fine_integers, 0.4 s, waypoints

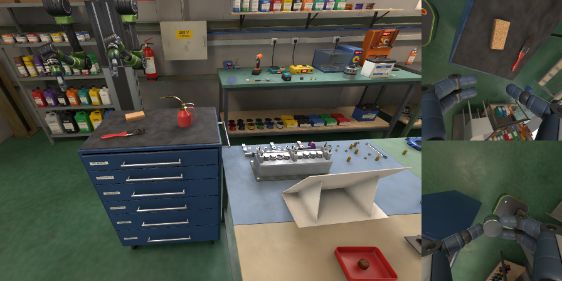R 398 -200 370, 0 0 -100, -86 -51 0, 22, tips 0 -20 129, 12 20 130, -12 19 130. L 502 183 465, 43 -5 -90, 83 41 38, 44, tips 0 31 129, 12 -30 131, -12 -30 131. Base. Camera 1748 660 802, -83 6 -56, 8 100 -2
39791,-19955,37024,-27267,15596,-57,2232,0,-1999,12932,1152,1993,13038,-1152,1894,13020,50214,18321,46534,14925,22803,2838,4404,0,3102,12918,1151,-2982,13074,-1151,-3042,13058,0,0,0

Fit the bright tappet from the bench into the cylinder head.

39920,-20130,36969,-27265,15589,-42,759,0,-1549,12771,1152,1630,12873,-1152,1321,12768,50346,18135,46503,14929,22813,2848,4417,0,3133,12937,1152,-2974,13083,-1151,-3014,13049,129,2398,-4
